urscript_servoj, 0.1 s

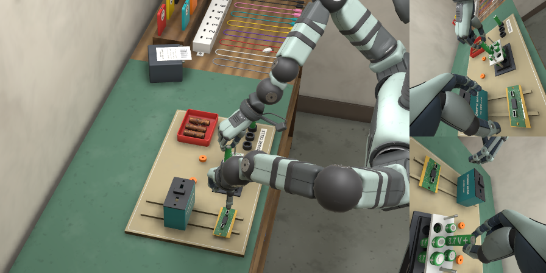R joints 136 8 45 114 29 10 -36, 493 -3 982, 18 -16 -97, 71 70 2, 7, tips 14 26 105, 13 53 105, 6 37 56, -8 35 50. L joints 148 47 25 117 20 -19 -75, 466 195 998, 0 0 -100, -57 82 0, 60, tips 12 -3 105, 20 -75 105, 5 -76 105, -9 -34 55. Torso joints 721. Base. Camera 265 1357 2236, 16 -73 -66, -97 -23 2
servoj([2.3800, 0.1321, 0.7917, 1.9949, 0.5106, 0.1771, -0.6329]) # right
rq_move(234) # right
set_thumb([0.014, 0.026, 0.105]) # right
set_index([0.013, 0.053, 0.105]) # right
set_middle([0.006, 0.037, 0.056]) # right
set_ring([-0.008, 0.035, 0.050]) # right
servoj([2.5788, 0.8212, 0.4349, 2.0439, 0.3486, -0.3340, -1.3080]) # left
rq_move(66) # left
set_thumb([0.012, -0.003, 0.105]) # left
set_index([0.020, -0.075, 0.105]) # left
set_middle([0.005, -0.076, 0.105]) # left
set_ring([-0.009, -0.034, 0.055]) # left
set_torso([0.721])
set_base([0.000, 0.000, 0.0000])

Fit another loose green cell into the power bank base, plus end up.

servoj([2.3667, 0.1267, 0.7857, 1.9941, 0.5055, 0.1928, -0.6341]) # right
rq_move(255) # right
set_thumb([0.014, 0.031, 0.104]) # right
set_index([0.014, 0.048, 0.104]) # right
rq_move(65) # left
set_middle([0.005, -0.075, 0.105]) # left
